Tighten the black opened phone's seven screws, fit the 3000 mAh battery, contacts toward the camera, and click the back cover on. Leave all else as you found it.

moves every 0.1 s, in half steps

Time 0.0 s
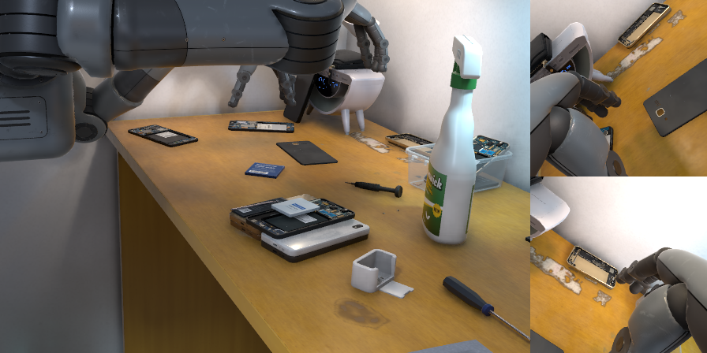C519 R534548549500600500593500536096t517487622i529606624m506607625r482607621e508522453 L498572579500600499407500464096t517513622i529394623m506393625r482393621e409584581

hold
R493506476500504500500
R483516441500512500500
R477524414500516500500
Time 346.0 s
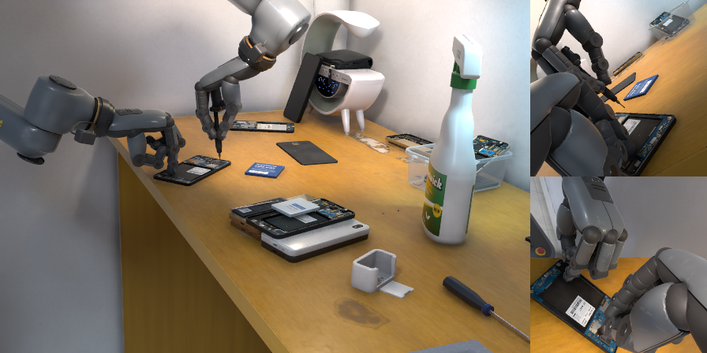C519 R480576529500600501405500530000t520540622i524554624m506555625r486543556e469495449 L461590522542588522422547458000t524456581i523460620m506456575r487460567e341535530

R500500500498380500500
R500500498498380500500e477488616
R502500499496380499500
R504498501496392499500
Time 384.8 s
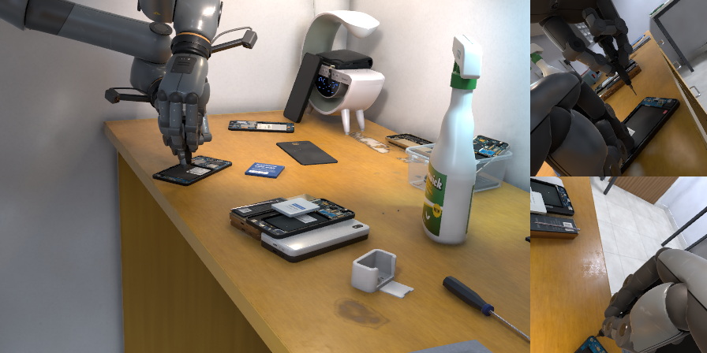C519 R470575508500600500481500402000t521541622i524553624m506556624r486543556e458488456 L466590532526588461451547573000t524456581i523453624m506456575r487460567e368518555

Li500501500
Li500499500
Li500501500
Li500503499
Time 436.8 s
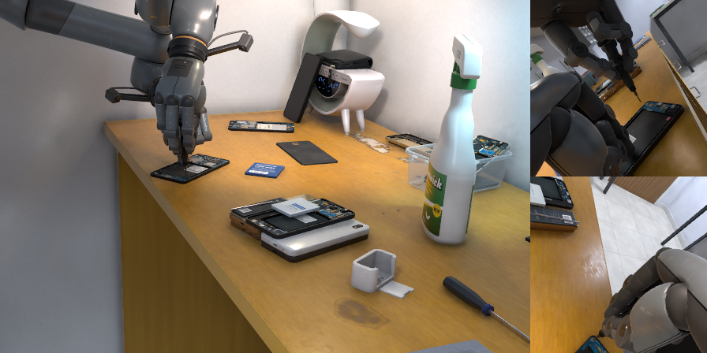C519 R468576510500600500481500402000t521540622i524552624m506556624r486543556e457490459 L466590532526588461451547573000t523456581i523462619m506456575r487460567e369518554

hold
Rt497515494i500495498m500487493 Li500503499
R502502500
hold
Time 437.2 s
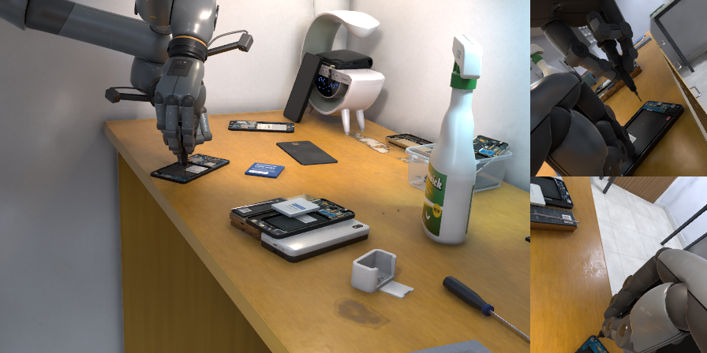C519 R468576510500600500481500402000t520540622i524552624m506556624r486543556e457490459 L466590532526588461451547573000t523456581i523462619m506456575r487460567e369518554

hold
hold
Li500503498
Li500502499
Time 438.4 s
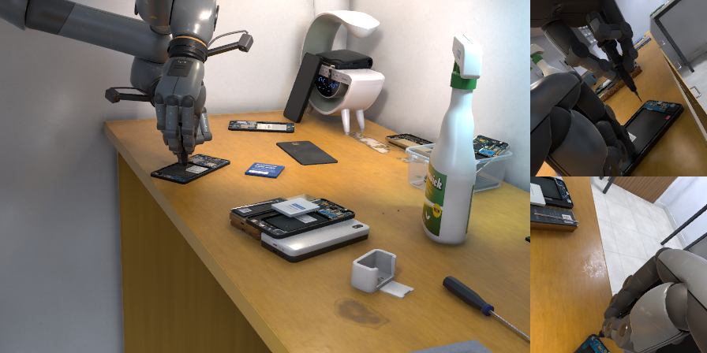C519 R468577510500600500481500402000t520540622i524552624m506556624r486543556e456490459 L466590532526588461451547573000t523456581i523460620m506456575r487460567e369518554

R500504498 Li500501499
R499508496
R499508496
R500508498 Li500502499
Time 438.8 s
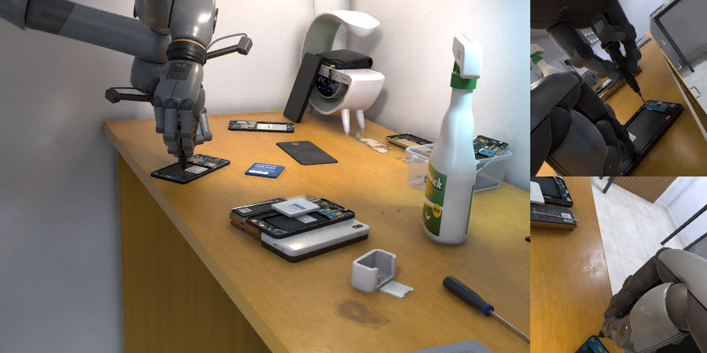C519 R468578509500600500480500402000t520540622i524552624m506556624r486543556e456491458 L466590532526588461451547573000t524456581i523460620m506456575r487460567e369518554

R500508500
R500506500 Li500503499
R500504500
Rt499518492i500494497m500486492
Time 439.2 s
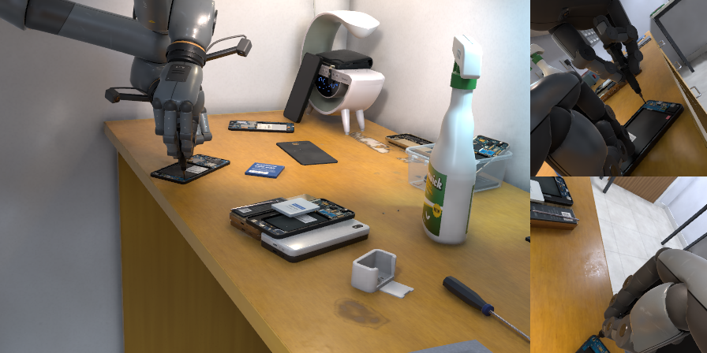C519 R468578509500600500480500402000t520540622i524552624m506556624r486543556e456491458 L466590532526588461451547573000t523456581i523460620m506456575r487460567e369518554

Rt499516493m500486493
Rt499518492i499492496
Rt499520491i499491496m500485492
Rt499522490m500484491
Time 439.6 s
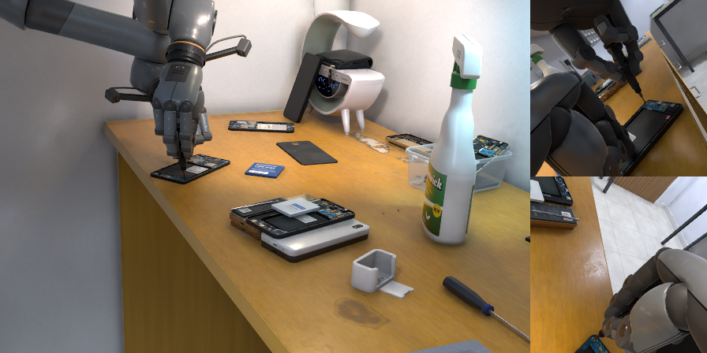C519 R468578509500600500481500402000t520540622i524552623m506556624r486543556e456491458 L466590532526588461451547573000t523456581i523460620m506456575r487460567e369518554

Ri499490496
hold
Li500502499
hold
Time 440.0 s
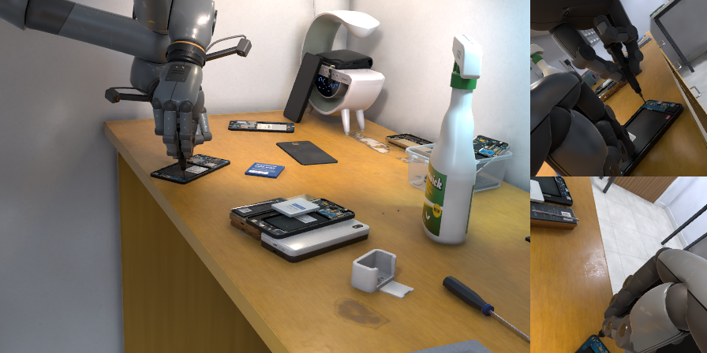C519 R468578509500600500481500402000t520540622i524552624m506556624r486543556e456491458 L466590532526588461451547573000t523456581i523460620m506456575r487460567e369518554

hold
R502498500
R502494500
Rt499519491i499492496m500485492 Li500502499
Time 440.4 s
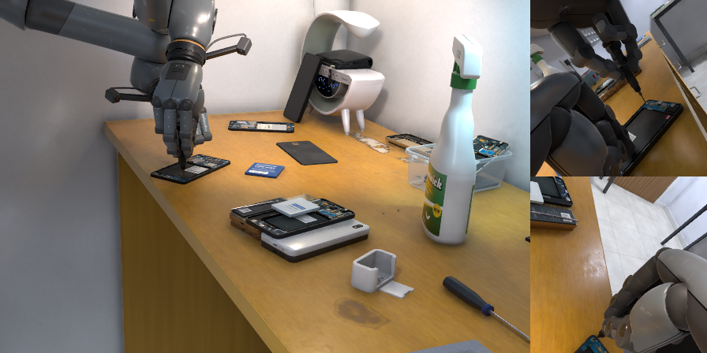C519 R468578509500600500481500402000t520540622i524552624m506556624r486543556e457491458 L466590532526588461451547573000t523456581i523460620m506456575r487460567e369518554

R502500499t498514494i500494497m500488494
R500504498
R500506500 Li500502499
R502506500
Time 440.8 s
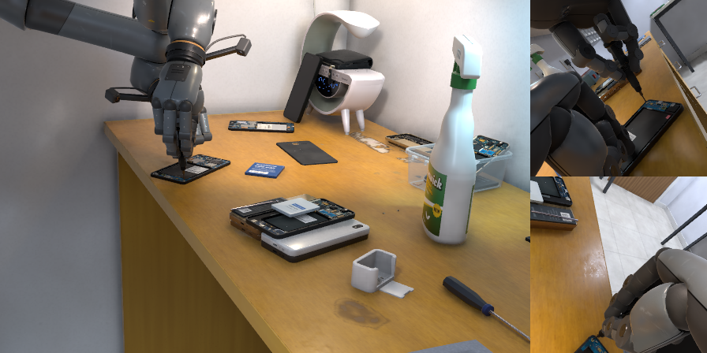C519 R468578509500600500481500402000t520540622i524552623m506556625r486543556e457491458 L466590532526588461451547573000t523456581i523460621m506456575r487460567e369518554

R502506500
hold
Rt499517493i499493497m500486493
Rt499519491i499492496m500485492
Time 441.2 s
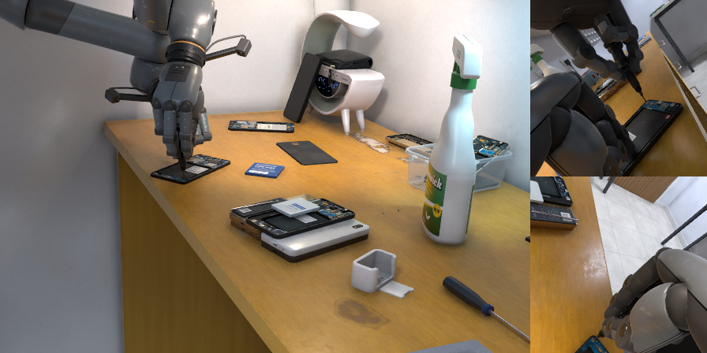C519 R468578509500600500481500402000t520540622i524552623m506556624r486543556e456491458 L466590532526588461451547573000t523456581i523460621m506456575r487460567e369518554

Rt500522490i499490496m500484491
hold
R502504500500504500500
R500506500500530500500
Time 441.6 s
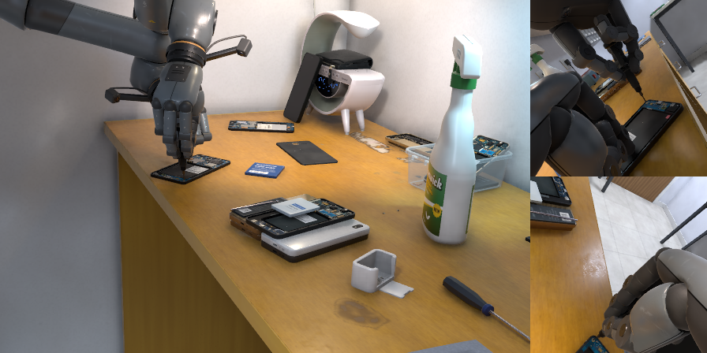C519 R468578509500600500477500403000t521540622i524552623m506556624r486543556e456491458 L466590532526588461451547573000t523456581i523460621m506456575r487460567e369518554

R498506501502562500500
R496506501502590500500
R496506501500608502500e502512474
R495508503501616502500 L498514500
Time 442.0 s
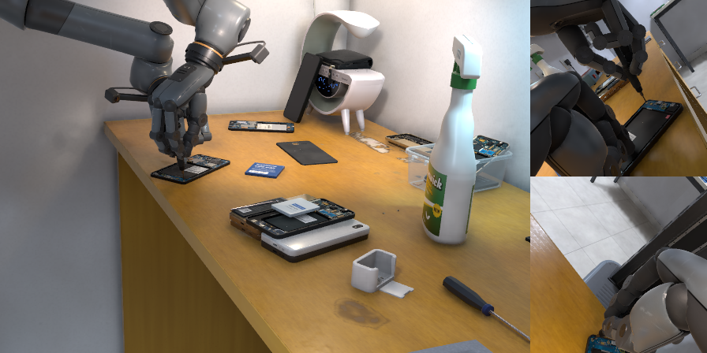C519 R466578509501600500421500439000t521540622i524552623m506556624r486543556e456494455 L466590532526588461451547573000t523456581i523460621m506456575r487460567e369518554

R497508505501618502500
R497506505501618502500e511512418
R499508506501618502500
R501508506501618502500
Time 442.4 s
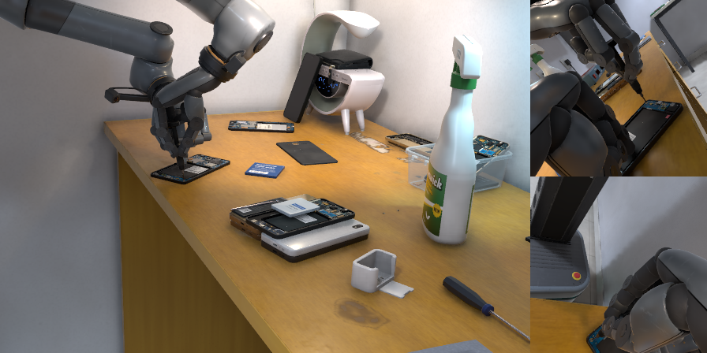C519 R465579510501600500402501520000t521540622i524552623m506556624r486543556e458496438 L466590532526588461451547573000t523456581i523459621m506456575r487460567e369518554

R503506505501616502500e498504395
R505506505501614502500
R505508505501610502500
R505508505501600502500
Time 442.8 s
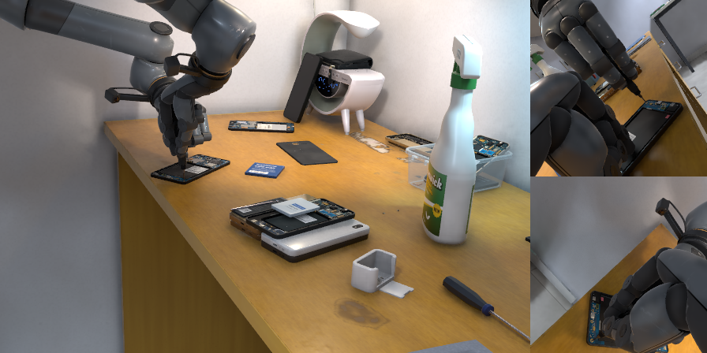C519 R466579512501600499447501585000t521540622i524552623m506556624r486543556e457496418 L466590532526588461451547573000t523456581i523459621m506456575r487460567e369518554

R503508503502592500500e468524435
R503508503502588500500e452548443
R505506503502588500500e437566454
R508506502502590500500
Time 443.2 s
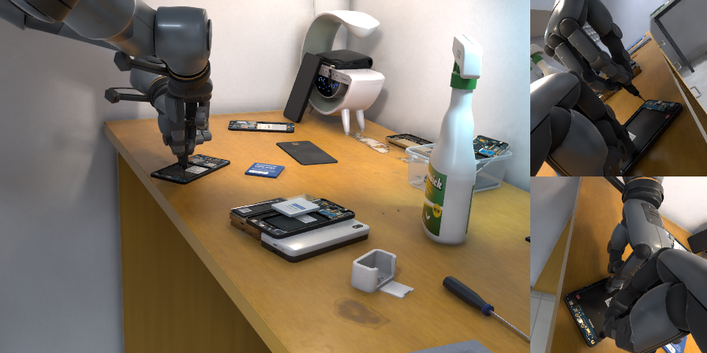C519 R466579513500600499508501600000t521540622i524552623m506556624r486543556e449504407 L466590532526588461451547573000t523456581i523459621m506456575r487460567e369518554

R508508502502596500500
R508508500500608500500
R509506498500616500500
R510508494500620500500
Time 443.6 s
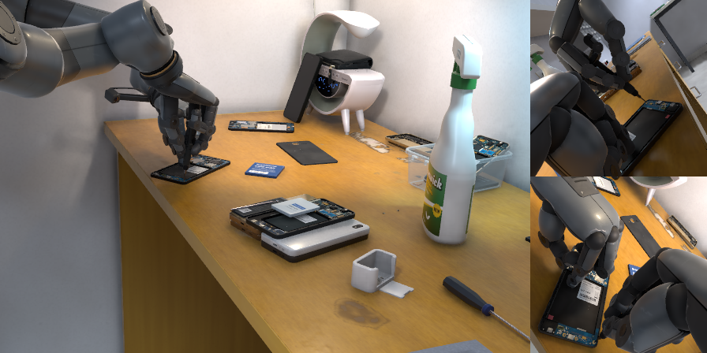C519 R468578513499600500577500564000t520540622i524552623m506556624r486543556e428524409 L466590532526588461451547573000t523456581i523459621m506456575r487460567e369518554

R510508494500618500500e419562581
R508508494498618500500e436544596
R503506495498592500500e455526584 Li500503498
R500506498498548500500
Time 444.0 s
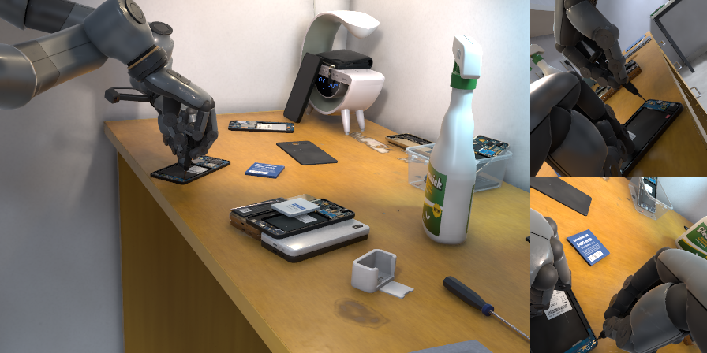C519 R469578512500600500600500498000t520540622i524551623m506557625r486543556e414533426 L466590532526588460451548573000t523456581i523458621m506456575r487460567e369518554

hold
L500512500i500504498
Li500504498
Li500505498
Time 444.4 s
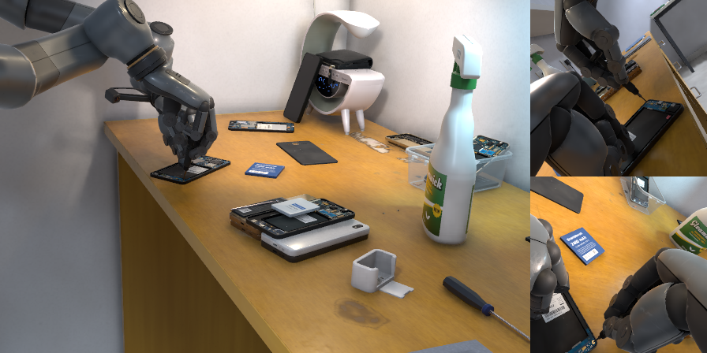C519 R469578511500600500600500495000t520540622i524551623m506557624r486543556e413534428 L466590532526588461451547573000t524456581i523459620m506456575r487460567e369518554

hold
Li500505497
R500506500500500500500
hold
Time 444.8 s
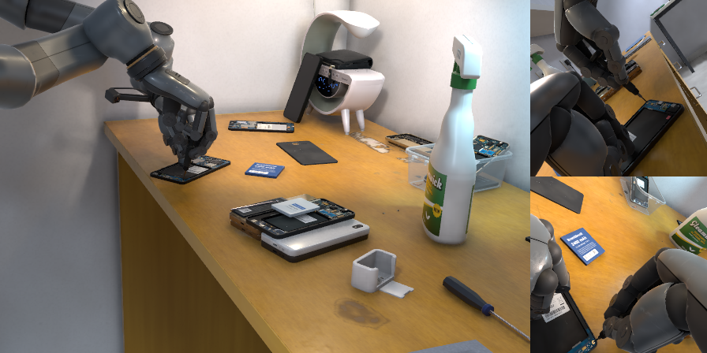C519 R469578511500600500600500495000t520540622i524551623m506557624r486543556e413534428 L466590532526588460451547573000t523456581i523460620m506456575r487460567e369518554

hold
Li500505498
hold
R502500499 Li500505497
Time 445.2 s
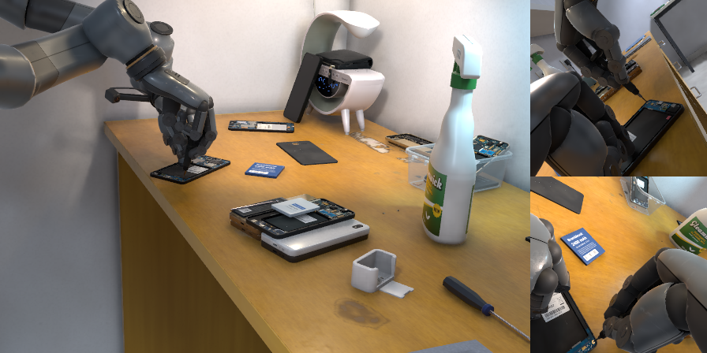C519 R469578511500600500600500495000t520540622i524551623m506557625r486543556e413534428 L466590532526588461451547573000t523456581i523460620m506456575r487460567e369518554

R502488499
R502484500500486500500t501518492i499493496m500485492
R501490504500462500500t500514495i500495498m500487494
R499498506500430500500 Li500505498
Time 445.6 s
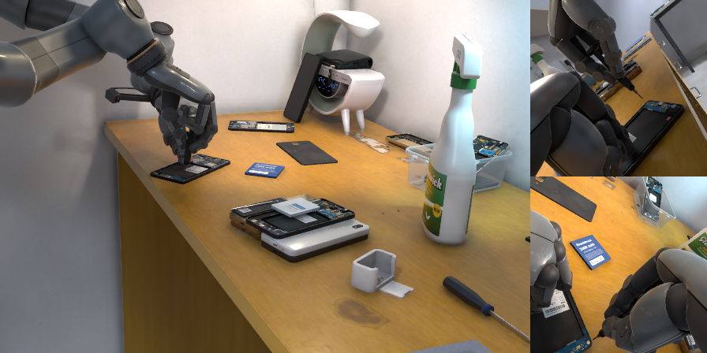C519 R469576512500600500599500515000t520540622i524552623m506557625r486543556e415533424 L466590532526588460451547573000t523456581i523461619m506456575r487460567e369518554

R496498507500402500500t500515494i499494497m500486493e555466416
R494498507500388500500t500516493i500494497e574448413 Li500505497
R492498506500382500500t500518492i499492496m500485492e587430426
R490498508500384500500t500520490i499491496m500484491e595416447 Li500505497
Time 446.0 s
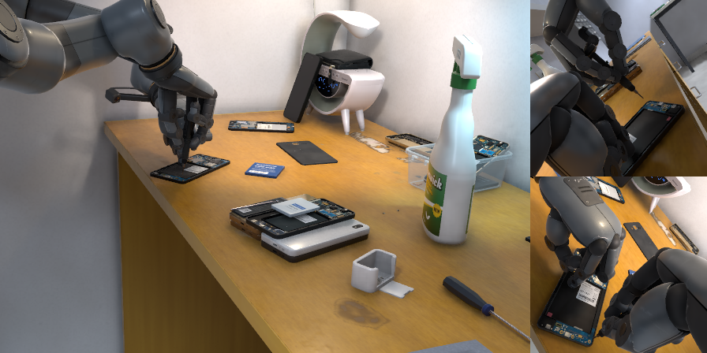C519 R467576513501600499565500576000t521540622i524552623m506557625r486543556e429523408 L466590532526588461451547573000t523456581i523462619m506456575r487460567e369518554

R488496505502390500500t500521490i499490496 Li500504498
R491496504501394502500
R494498501500400502500
R496500499500406502500e569428539 Li500503498
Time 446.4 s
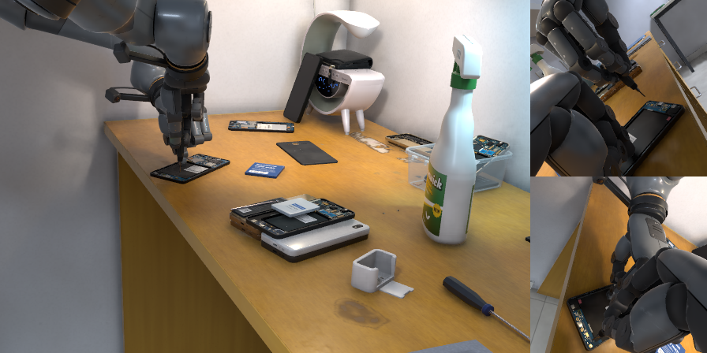C519 R465575513501600499493501600000t521541622i524552623m506556625r486543556e449503406 L466590532526588461451547573000t523456581i523462619m506456575r487460567e369518554

R494500499500404502500
R492498500500402502500
R493498502500396502500 Li500503499
R494500501500388502500
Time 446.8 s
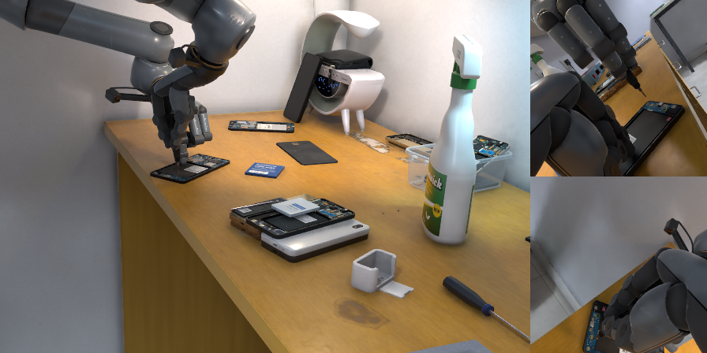C519 R463576513501600500422501562000t521541622i524552623m506556625r486543556e457497419 L466590532526588461451547573000t523456581i523462619m506456575r487460567e369518554

R494500501498384501500
R496500499498382501500
R499500498498380500500 Li500503498
R500502498498380500500e492484603 Li500503498
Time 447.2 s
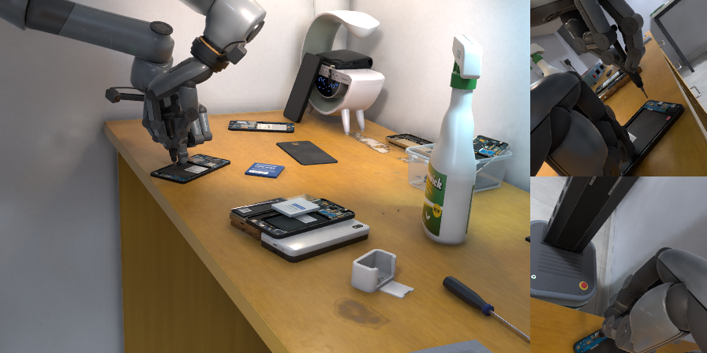C519 R462576512500600501400500492000t521541622i524552623m506556625r486543556e458497441 L466590532526588461451547573000t523457581i523461620m506456575r487460567e369518555

R502502499496380499500 Li500502499
R506502501496382499500
R506504501499382498500
R508504502499380498500e497480536
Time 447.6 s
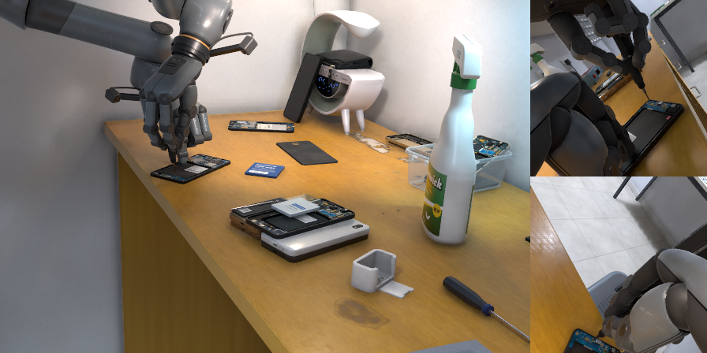C519 R463576512500600501451501413000t521541622i524552623m506556625r486543556e455494456 L466590532526588461450547573000t523456581i523460620m506456575r487460567e369518554

R506502501498406500500e504472526
R504500501498454500500 Li500502499
hold
Rt500518492i499492496m500485492
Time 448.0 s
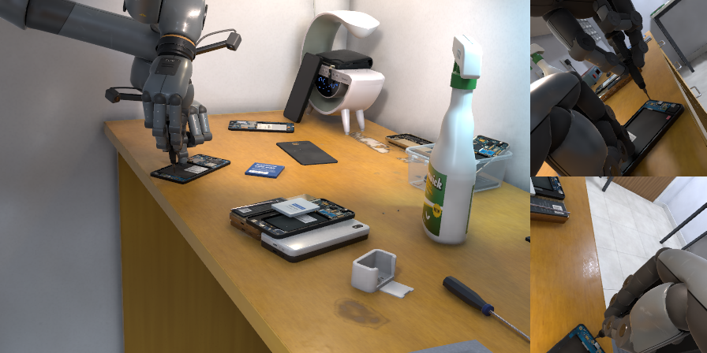C519 R463576512500600500481500402000t521541622i524552623m506556625r486543556e456490459 L466590532526588461451547573000t523456581i523460620m506456575r487460567e369518554

Rt499513495i500494498m500487494
hold
Li500501499
Rt499515494i500495498m500487493
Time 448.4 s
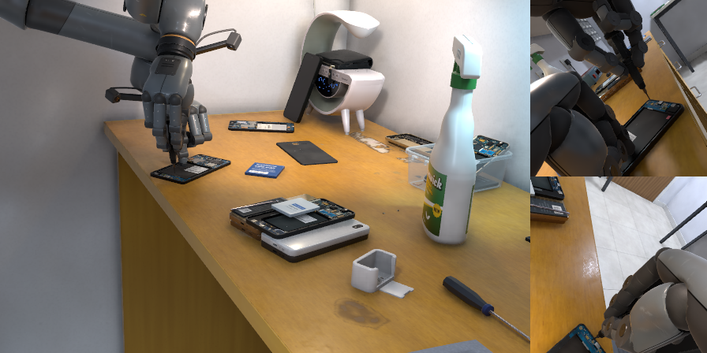C519 R463576512500600500480500402000t521540622i524552624m506556625r486543556e456490459 L466590532526588461451547573000t523456581i523460620m506456575r487460567e369518554

hold
Li500502499
hold
Li500503499
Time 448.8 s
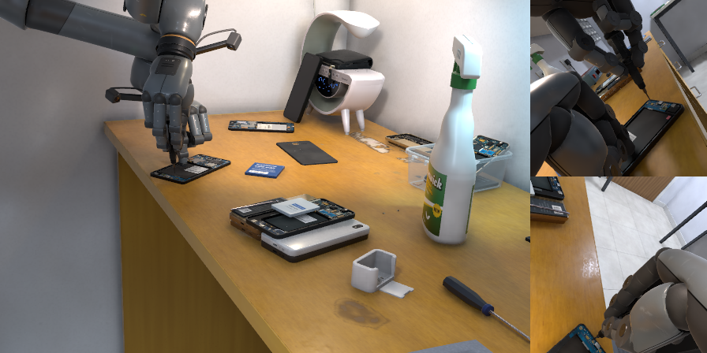C519 R463576512500600500480500402000t521540622i524552624m506556625r486543556e456490459 L466590532526588461451547573000t524456581i523460620m506456575r487460567e369518554

R500504502
R496506499 Li500503498
R496508499
R499508498
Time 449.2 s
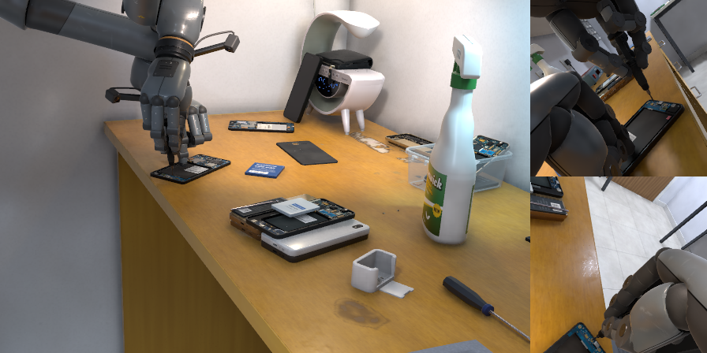C519 R462577512500600500480500402000t521540622i524552624m506556625r486543556e456491459 L466590532526588461451547573000t524456581i523460620m506456575r487460567e369518554

R499510498 Li500504498
R498508500
R500506500 Li500504498
R500506500t499517493i500494497m500486492 Li500504498
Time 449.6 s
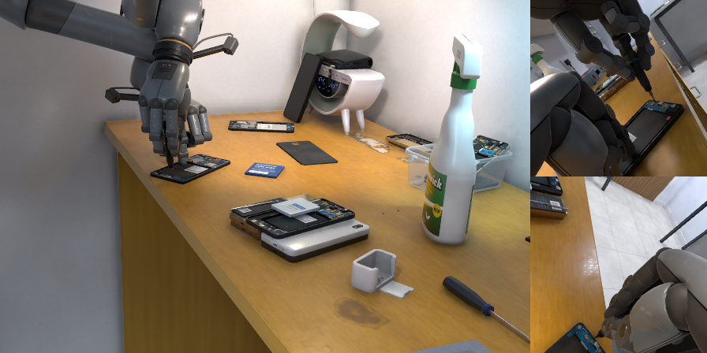C519 R462578511500600500480500402000t521540622i524552624m506556625r486543556e456491459 L466590532526588461451547573000t524456581i523461620m506456575r487460567e369518554

Rt500520491i499493497m500484491
Rt499518492m500486492 Li500505498
Rt500519492i499492497m500485492
Rt500521491i499490496m500484491
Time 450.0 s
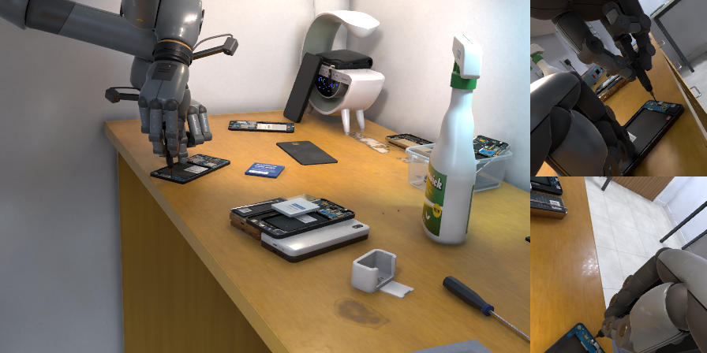C519 R462578511500600500480500402000t521540622i524552624m506556625r486543556e456492459 L466590532526588461450547573000t523457581i523461620m506456575r487460567e369518554

Rt500521490
Li500504498
hold
Li500503498
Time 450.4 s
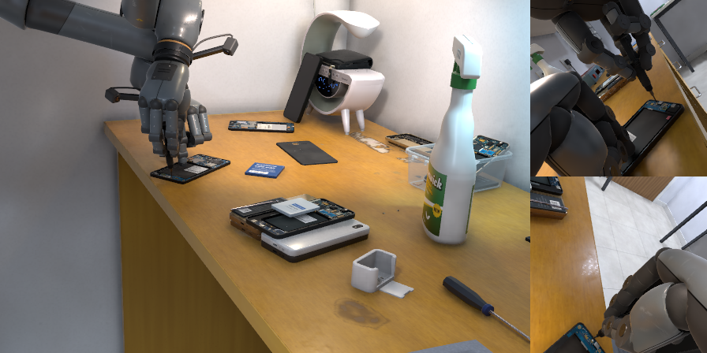C519 R462578511500600500480500402000t521540622i524552624m506556625r486543556e456492459 L466590532526588461450547573000t523457581i523461620m506456575r487460567e369518554

hold
Li500502498
Li500502499
hold
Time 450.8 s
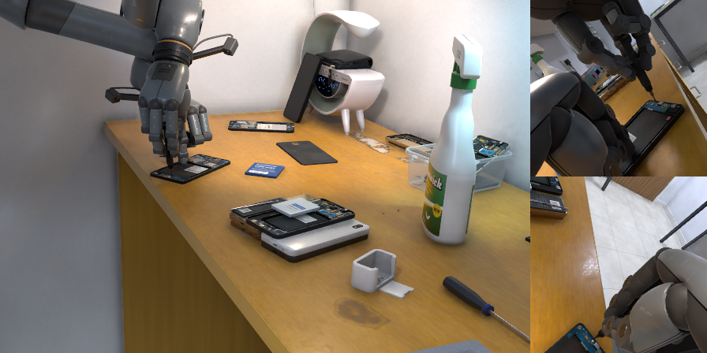C519 R462578511500600500480500402000t521540622i524552624m506556625r486543556e456492459 L466590532526588461451547573000t523456581i523461620m506456575r487460567e369518554

hold
Li500502499
hold
hold
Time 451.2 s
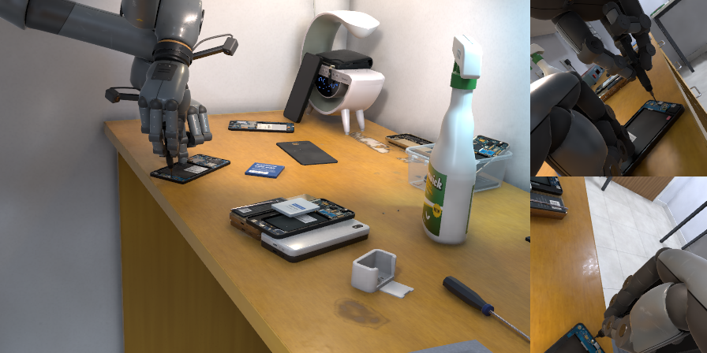C519 R462578511500600500480500402000t521540622i524552624m506556625r486543556e456492459 L466590532526588461451547573000t523456581i523461620m506456575r487460567e369518554

hold
hold
hold
hold
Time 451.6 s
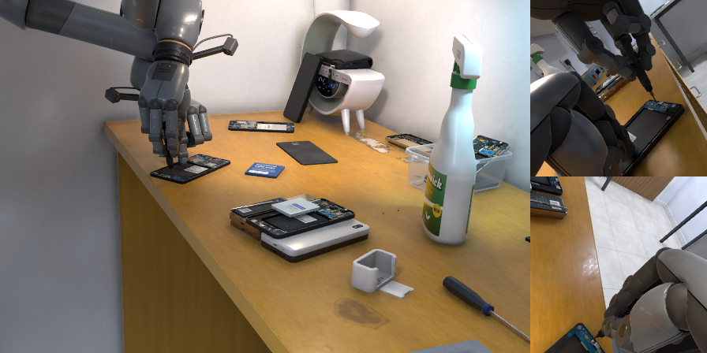C519 R462578511500600500480500402000t521540622i524552624m506556625r486543556e456492459 L466590532526588461451547573000t523456581i523461620m506456575r487460567e369518554

R501498502
R501494502
Rt499518492i499492496m500485492
Rt498514495i500494497m500487493
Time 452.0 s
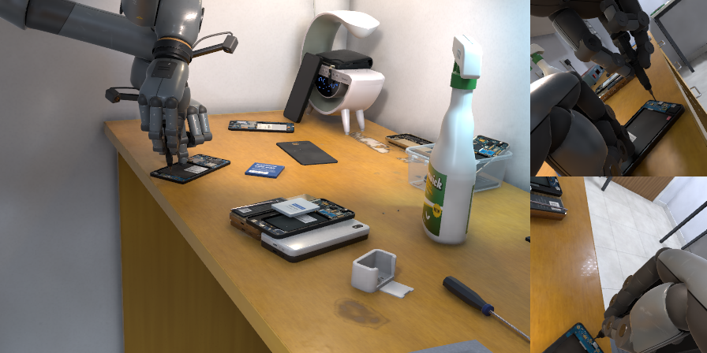C519 R462578511500600500480500402000t521540622i524552623m506556625r486543556e456491459 L466590532526588461451547573000t523456581i523461620m506456575r487460567e369518554

R502504500 Li500503499
R502506500
R500508500
Li500503498
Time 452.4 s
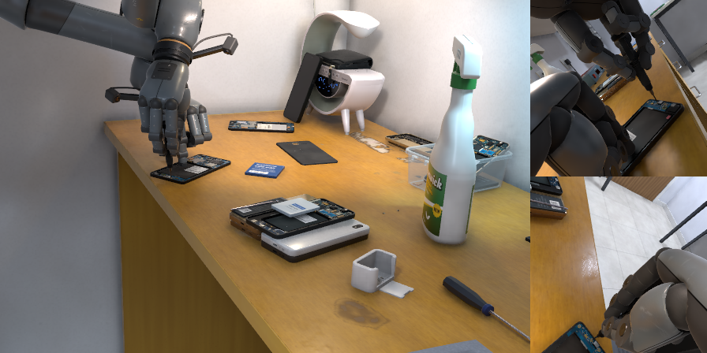C519 R462578511500600500480500402000t521540622i524552623m506556625r486543556e456492459 L466590532526588461450547573000t523457581i523460621m506456575r487460567e369518554

Rt499516494 Li500503498
Rt499518492i499493497m500486492
Rt499521490i499491496m500484491 Li500502499
Rt500522490
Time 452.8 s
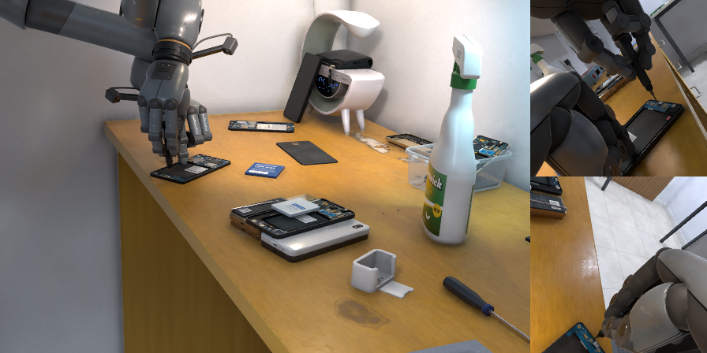C519 R462578511500600500480500402000t521540622i524552623m506556625r486543556e456492459 L466590532526588461451547573000t523456581i523460620m506456575r487460567e369518554

hold
hold
hold
hold
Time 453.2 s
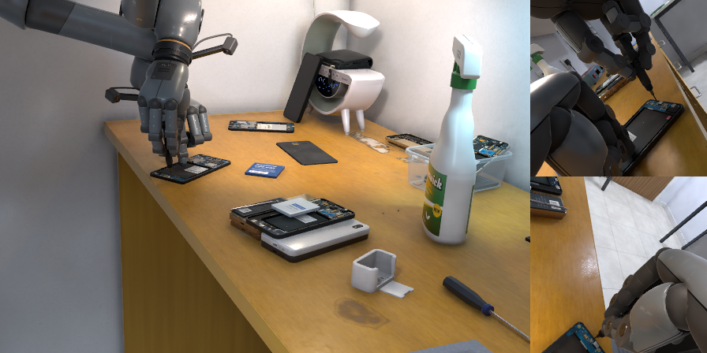C519 R462578511500600500480500402000t521540622i524552623m506556625r486543556e456492459 L466590532526588461451547573000t523456581i523460620m506456575r487460567e369518554

hold
R500506502500530500500
R498508501500564500500
R495508503500592500500
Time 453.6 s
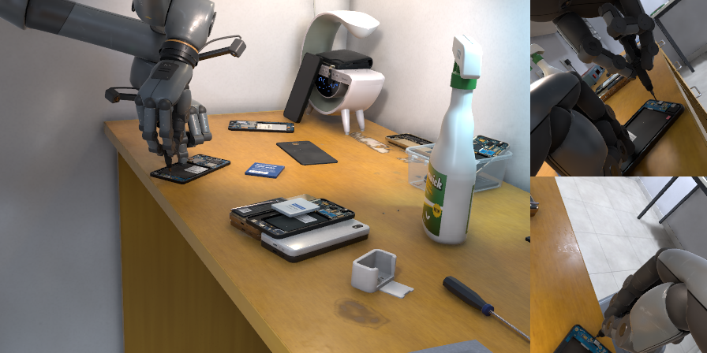C519 R461578512500600500452501412000t521540622i524552623m506556625r486543556e455493458 L466590532526588461451547573000t523456581i523460620m506456575r487460567e369518554

R495508503500608502500e505514470
R497508503501616502500e513512454
R499508506501618502500e512514433
R499508506501618502500e511516418 Li500503498
